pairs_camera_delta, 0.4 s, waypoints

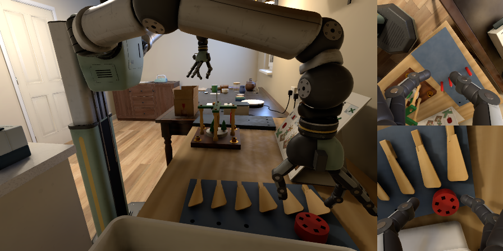R 249 151 403, 8 94 34, 93 5 -35, 67, tips 0 -44 145, 23 102 129, 0 41 147, -23 102 130. L 95 -303 1170, 6 95 32, 84 -22 50, 30, tips 0 25 145, 23 -102 129, 0 -23 147, -23 -101 130. Base. Camera 371, -5 -95 -32

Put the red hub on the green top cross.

R: position x=+1 y=+27 z=-28 rotation rx=-2.1 ry=+2.6 rz=+1.9 grip=+4 thumb thumb_x=+0 thumb_y=-2 thumb_z=+0 index index_x=+0 index_y=+0 index_z=+1 middle middle_x=+0 middle_y=+2 middle_z=+0 ring ring_x=+0 ring_y=+1 ring_z=-1 | L: position x=+0 y=+0 z=+0 grip=+1 thumb thumb_x=+0 thumb_y=+0 thumb_z=+0 middle middle_x=+0 middle_y=+0 middle_z=+0 ring ring_x=+0 ring_y=-1 ring_z=-1 | base forward=+0 left=+0 turn_left=+0.0
